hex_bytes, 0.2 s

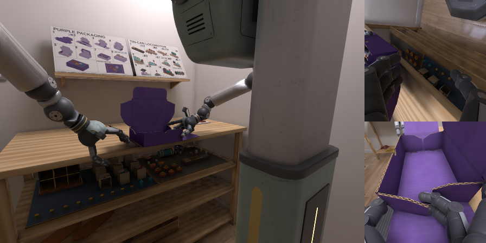R -42 228 915, -73 38 -57, -62 -1 79, 49, tips 0 -71 138, 23 94 136, 0 -4 137, -23 -6 135. L -254 230 646, 49 72 49, -51 70 -51, 87, tips 0 55 145, 23 -50 147, 0 -50 147, -23 -49 147. Base. Camera 1059, 0 18 98, 100 -1 0

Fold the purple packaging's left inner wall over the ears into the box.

800800800800800800B9B8008008008008008008008008008008008007FE7B57B18088148087078007C88018008587FF800858800800859800800800800
